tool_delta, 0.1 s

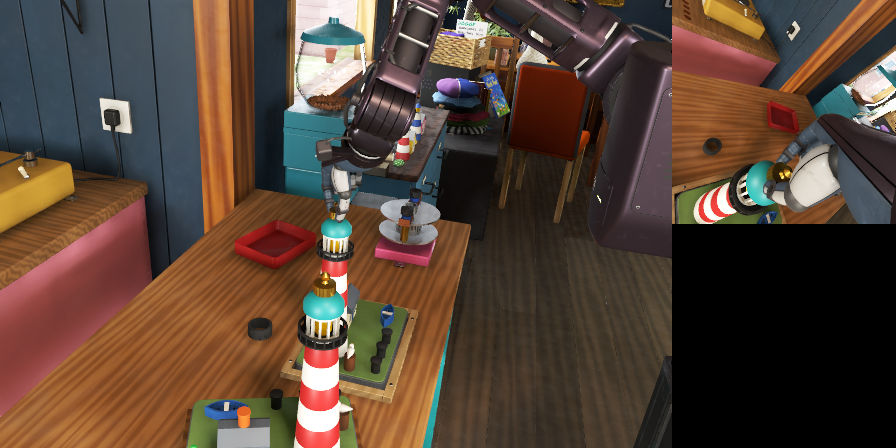R 18 376 817, -1 100 0, -40 0 92, 9, tips 14 24 104, 13 54 105, 6 37 53, -8 36 47, -18 35 43. Base. Camera 652, 2 44 90, 100 -5 0

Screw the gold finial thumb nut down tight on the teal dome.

R497498499500500542491t500504499i501496499m500500501r500500500l501499501 B500500500
